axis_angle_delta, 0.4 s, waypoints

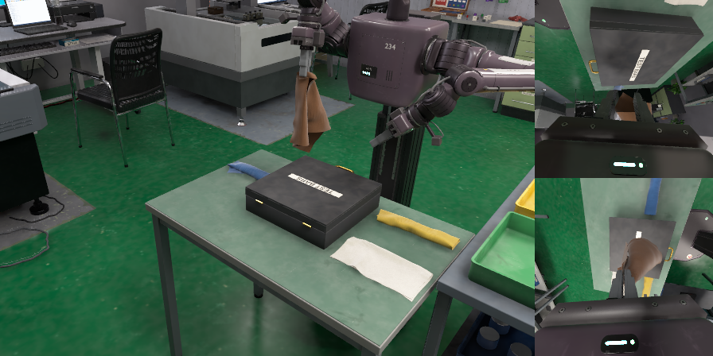R 488 -44 440, 20 9 -98, -96 -16 -21, 2. L 389 165 255, 19 -68 -71, 98 8 18, 35. Base. Camera 1509 734 797, -65 -58 -48, -67 74 1

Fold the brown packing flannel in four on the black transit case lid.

right position: 0.3 -0.6 0.0; rotation: -0.14 -0.03 0.99 13.5; gripper: 0.0
left position: 0.0 0.0 0.0; rotation: 0.99 -0.14 0.01 0.4
base: 0.0 0.0 0.0
